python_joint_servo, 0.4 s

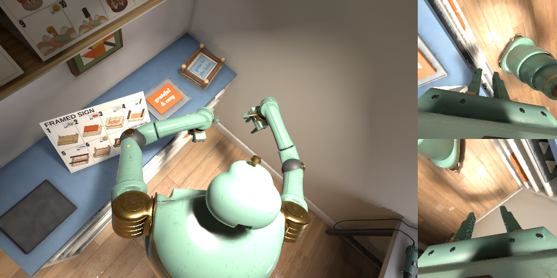R joints 54 31 -43 77 96 -127 -42, 537 -273 938, 0 0 -100, 90 43 0, 56. L joints 63 13 -73 90 100 -120 34, 441 25 931, 0 0 -100, -97 -24 0, 24. Torso joints 391. Base. Camera 3 202 1986, 37 -22 -90, 3 -97 24
right.servo_j([0.946, 0.541, -0.751, 1.351, 1.678, -2.218, -0.737])
right.gripper.move(0.056)
left.servo_j([1.102, 0.233, -1.276, 1.567, 1.749, -2.097, 0.601])
left.gripper.move(0.024)
torso.move(0.391)
base.move(0.000, 0.000, 0.000)

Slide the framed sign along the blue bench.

right.servo_j([0.947, 0.540, -0.751, 1.347, 1.677, -2.217, -0.740])
left.servo_j([1.102, 0.231, -1.276, 1.563, 1.749, -2.097, 0.599])
base.move(0.026, -0.026, 0.064)
